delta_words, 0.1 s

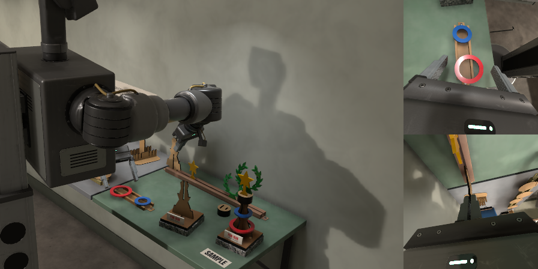R -46 702 1595, -39 85 35, -67 0 -74, 4. L -234 765 1418, 37 73 -57, -84 0 -54, 101. Base. Camera 817, 2 37 93, 100 -6 0

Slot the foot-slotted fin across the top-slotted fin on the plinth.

R right 1 up 30 near 6 ccw 2 tipright 1 close 3 L right 0 tipaway 0 B500500500
